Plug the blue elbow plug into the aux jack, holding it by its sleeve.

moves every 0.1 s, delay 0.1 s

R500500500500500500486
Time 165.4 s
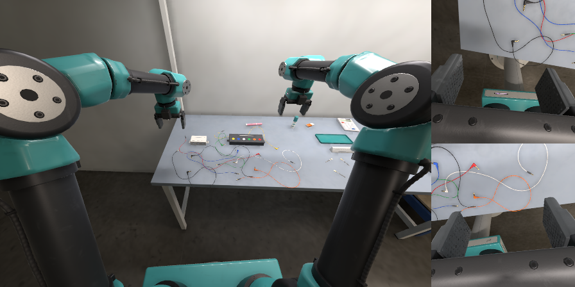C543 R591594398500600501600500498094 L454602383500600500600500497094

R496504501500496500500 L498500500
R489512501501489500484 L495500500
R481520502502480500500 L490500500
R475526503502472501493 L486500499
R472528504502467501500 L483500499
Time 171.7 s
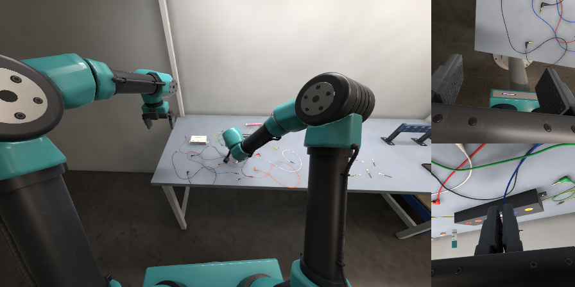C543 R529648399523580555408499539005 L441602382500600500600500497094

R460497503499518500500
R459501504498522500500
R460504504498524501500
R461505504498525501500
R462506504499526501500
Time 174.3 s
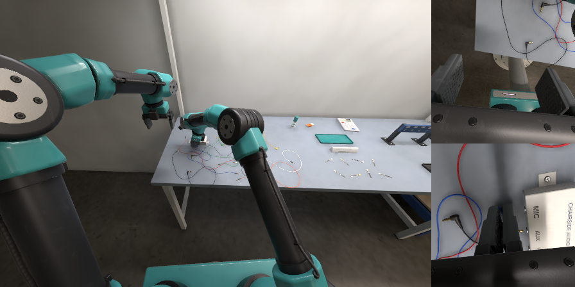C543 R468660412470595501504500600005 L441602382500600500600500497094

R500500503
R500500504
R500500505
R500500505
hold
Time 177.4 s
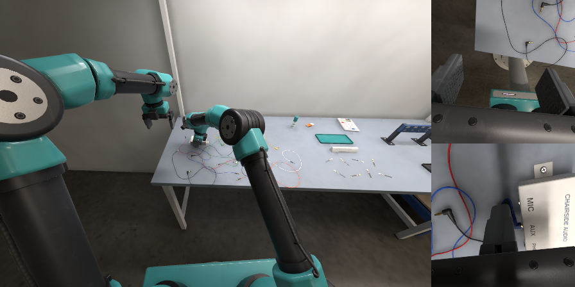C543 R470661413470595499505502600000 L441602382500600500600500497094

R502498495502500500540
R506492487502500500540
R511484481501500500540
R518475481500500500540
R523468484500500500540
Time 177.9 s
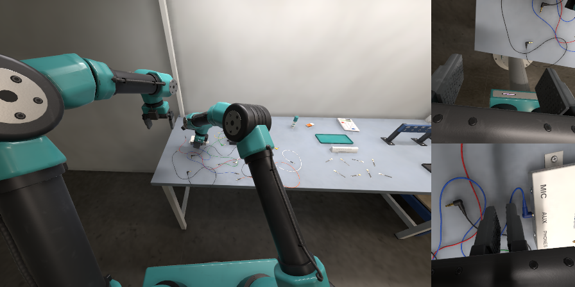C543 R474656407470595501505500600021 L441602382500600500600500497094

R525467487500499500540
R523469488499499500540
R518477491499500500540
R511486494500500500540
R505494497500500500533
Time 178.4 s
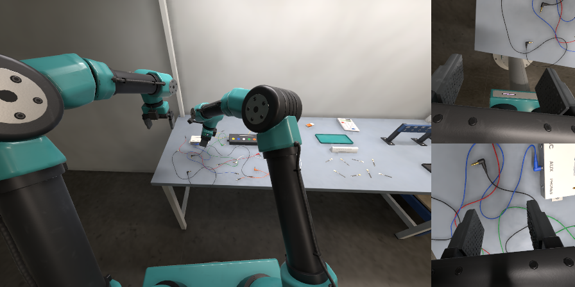C543 R486641400469595501504500600066 L441602382500600500600500497094

hold
hold
hold
hold
hold
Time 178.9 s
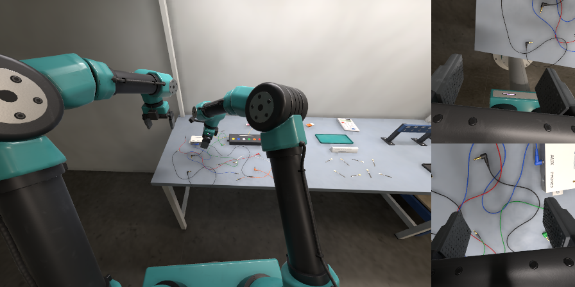C543 R486640400469595501504500600094 L441602382500600500600500497094

hold
hold
hold
hold
hold
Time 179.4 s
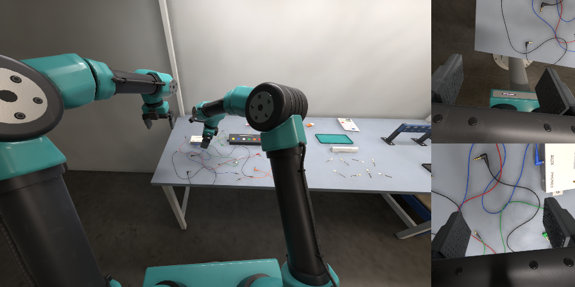C543 R486640400469595501504500600094 L441602382500600500600500497094

hold
hold
hold
hold
hold
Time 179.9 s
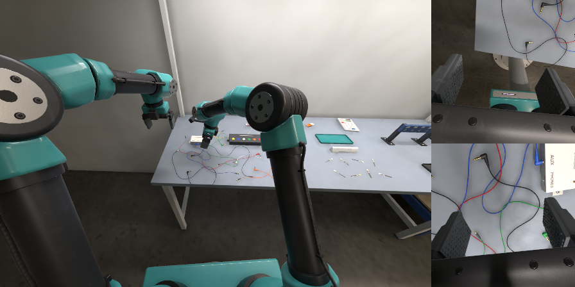C543 R486640400469595501504500600094 L441602382500600500600500497094

done
